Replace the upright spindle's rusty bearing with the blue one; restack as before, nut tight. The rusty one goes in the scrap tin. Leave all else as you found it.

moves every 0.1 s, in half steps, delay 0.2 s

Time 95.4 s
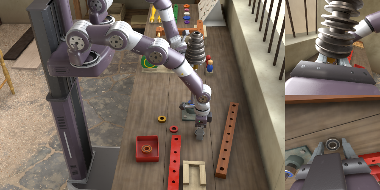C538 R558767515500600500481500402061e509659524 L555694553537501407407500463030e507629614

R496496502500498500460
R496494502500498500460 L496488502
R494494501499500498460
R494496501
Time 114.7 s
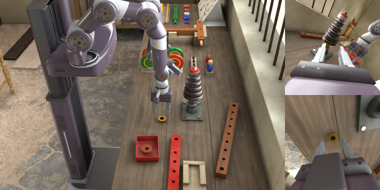C538 R515755542500600500599500487056e501628542 L535729587550506414419469451042e507657638

hold
hold
R500514500
R500532500
R500538500
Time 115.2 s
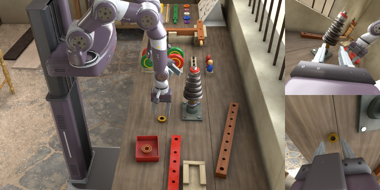C538 R515756542500600500599500487056e502630542 L535729587550505414419469451042e507657638

R500536500
R498532501
R498526501
R497514499
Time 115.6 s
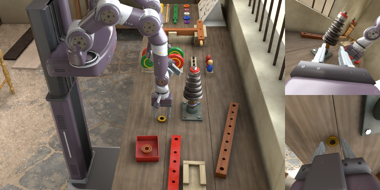C538 R515764542499600500599501487056e503638542 L535729587550506414419469451042e507657638

R497502499
hold
R500498500500500500460
R498498501500500500460
